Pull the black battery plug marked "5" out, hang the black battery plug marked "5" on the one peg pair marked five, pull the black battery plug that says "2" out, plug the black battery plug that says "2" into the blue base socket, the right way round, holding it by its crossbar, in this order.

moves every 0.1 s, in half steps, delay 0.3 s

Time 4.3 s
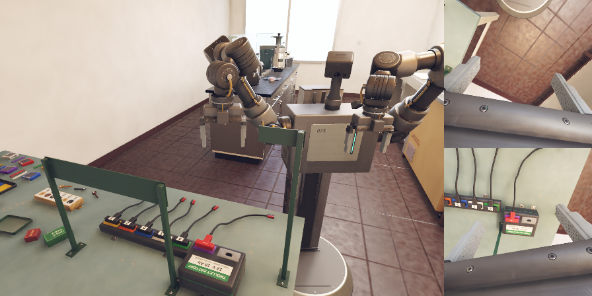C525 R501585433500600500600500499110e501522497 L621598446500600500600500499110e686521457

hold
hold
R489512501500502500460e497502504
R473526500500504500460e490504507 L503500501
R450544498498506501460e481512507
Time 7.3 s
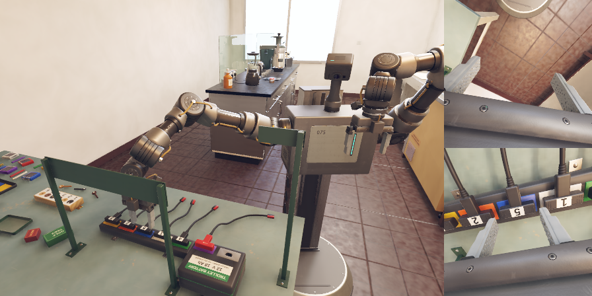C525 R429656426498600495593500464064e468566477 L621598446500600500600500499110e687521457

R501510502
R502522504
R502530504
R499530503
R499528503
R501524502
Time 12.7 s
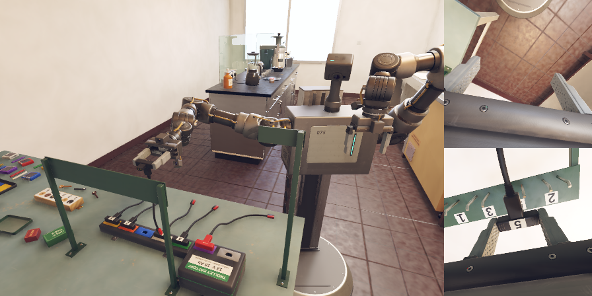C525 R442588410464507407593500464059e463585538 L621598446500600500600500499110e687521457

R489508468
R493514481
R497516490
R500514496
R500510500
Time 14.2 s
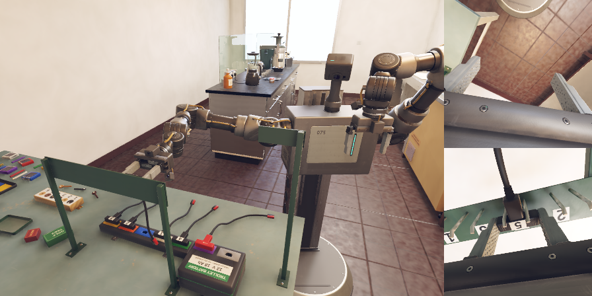C525 R438593399464507407593500464061e459589527 L621598446500600500600500499110e687521457

R510498520
R517496539
R524496562502500499500
R526498576504500498496
R515512573513500494500
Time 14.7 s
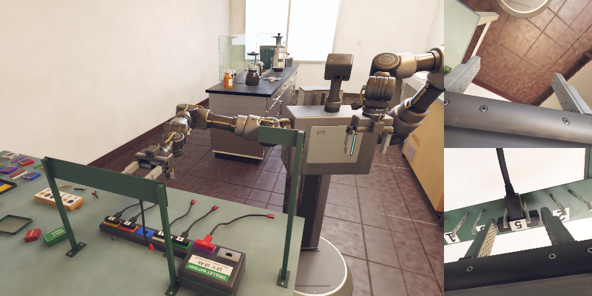C525 R439593401464507407593500464068e460587531 L621598446500600500600500499110e687521457

R500528554522500491500
R484544535532500489500
R474554524536500487500
R469558519539500483500
R468556522539500483500
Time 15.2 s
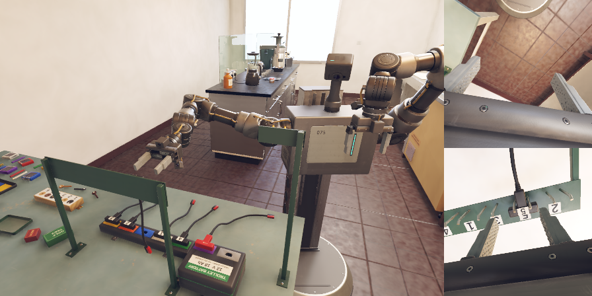C525 R442596417464519409593500463064e466579544 L621598446500600500600500499110e687521457

R470554521539500485500
R470554521538500486500
R470556521538500486500
R470556521539500485500
R470556521539500483500
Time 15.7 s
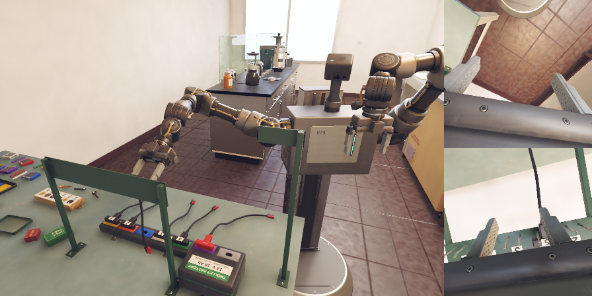C525 R434611423469553421593500463064e467571538 L621598446500600500600500499110e687521457

R470556521537500484500
R471556523538500486500
R471554523538502486500
R471554523538502486500
R470554521538500486500
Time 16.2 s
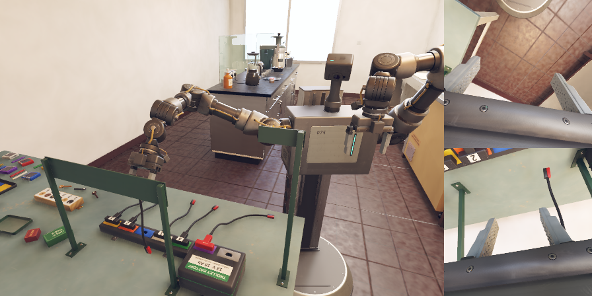C525 R426625428479579443593499464064e464567524 L621598446500600500600500499110e687521457

R472554520538500486500
R472550520536500487500
R474550519534500488500
R475552517532500489500
R476552505525500492500
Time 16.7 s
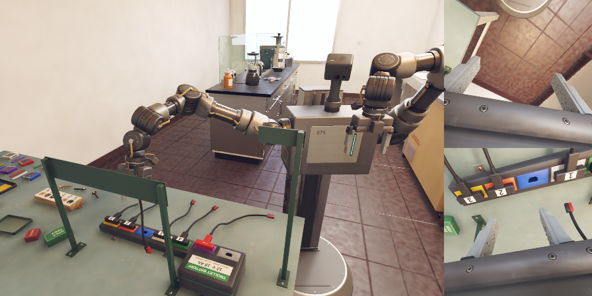C525 R419639434490596473593499463064e464564499 L621598446500600500600500499110e687521457

R480554492517500494500
R484550486510500497500
R490538485
R495522489
hold
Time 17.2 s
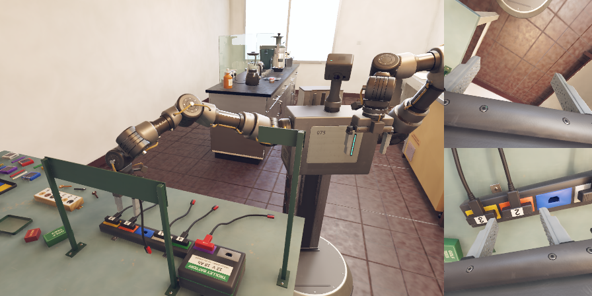C525 R413653435498600495593500464064e468571475 L621598446500600500600500499110e687521457

hold
hold
hold
R500510500
R501518502
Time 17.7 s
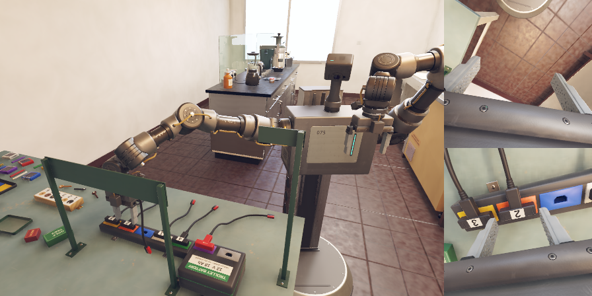C525 R412657433498600496593500464064e468574473 L621598446500600500600500499110e687521457

R501524502
R501526502
R500524500
R500520500
R500512500
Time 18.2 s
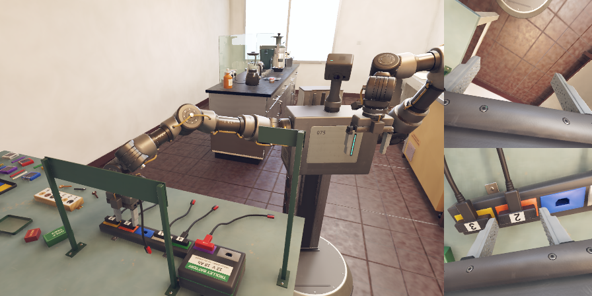C525 R412661433498600496593500463064e467576473 L621598446500600500600500499110e687521457

hold
hold
R500498500500500500484
hold
hold
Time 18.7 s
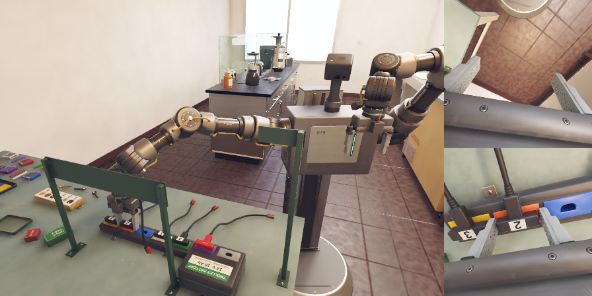C525 R412664433498600495593500464064e466578473 L621598446500600500600500499110e687521457

hold
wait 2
R500486500
R500470500
R502450499
R506436499
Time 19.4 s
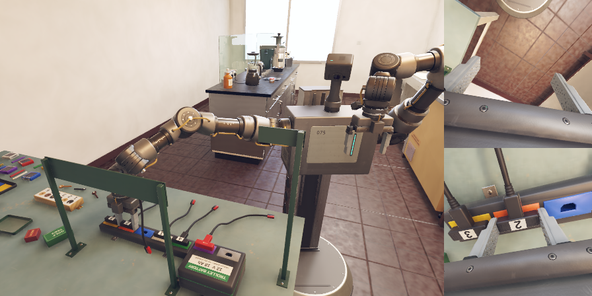C525 R412664433498600496593500464059e466578473 L621598446500600500600500499110e687521457

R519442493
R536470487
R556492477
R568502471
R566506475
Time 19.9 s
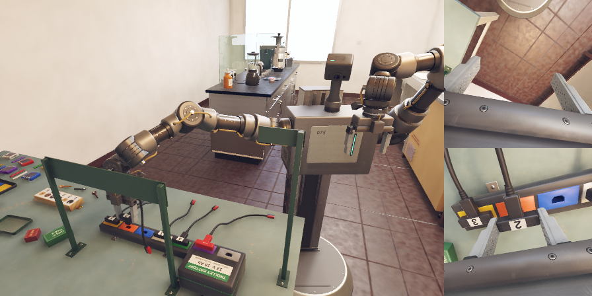C525 R414654432498600495593500463059e468570474 L622598446500600500600500499110e687521457

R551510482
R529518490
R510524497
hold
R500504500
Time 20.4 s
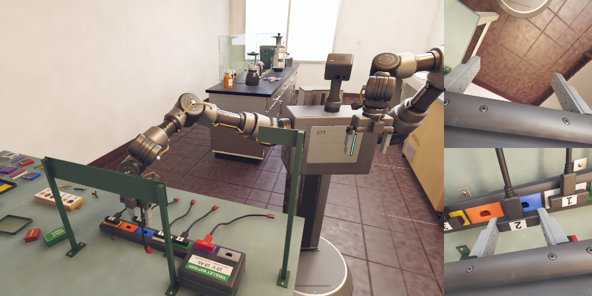C525 R429655426498600495593501464059e468567478 L621598446500600500600500499110e687521457

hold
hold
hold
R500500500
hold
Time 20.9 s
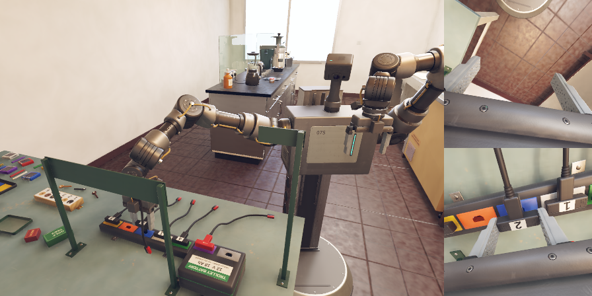C525 R429658426498600495593500464059e467569478 L621598446500600500600500499110e687521457

hold
R501500502496500502500
R500502500491500504500
R500504500487500504500
R500504500487500504500
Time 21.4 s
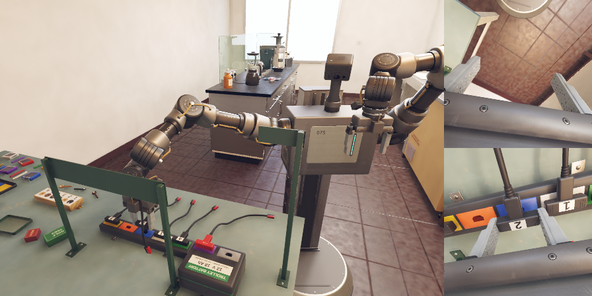C525 R429658426498600495593500464059e467569479 L621598446500600500600500499110e687521457

R500506500
R502508499496500502500
R501510497
R500512500
R501512502
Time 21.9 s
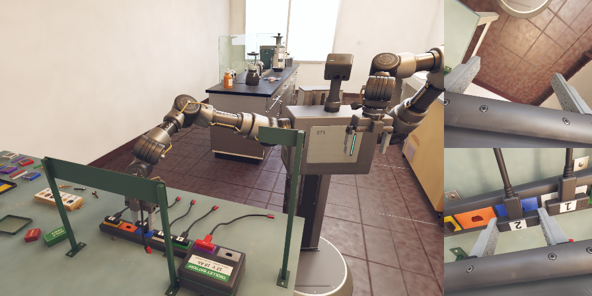C525 R429659426495599486593500464059e464571487 L621598446500600500600500499110e687521457

R501514502
R501516502
R500520500
R500518500
R501518502
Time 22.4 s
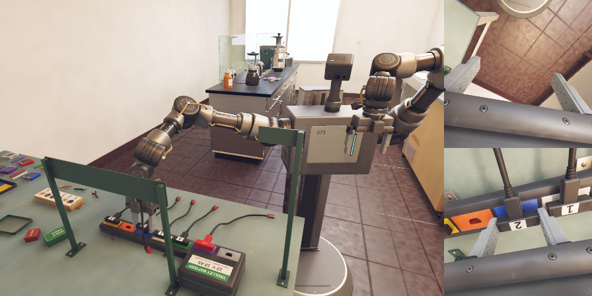C525 R429662426494599485593500463059e463573487 L621598446500600500600500499110e687521457

R501522502
R501526502
R501530502
R501534502
R501532502
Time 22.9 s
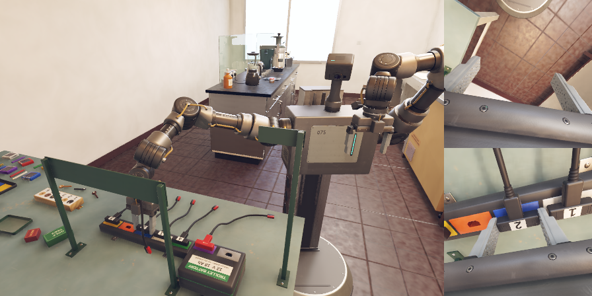C525 R429663426493599485593501463059e463574487 L622598446500600500600500499110e687521457

R497504499500500500500 B500500500
R499504498502500499500
hold
hold
hold
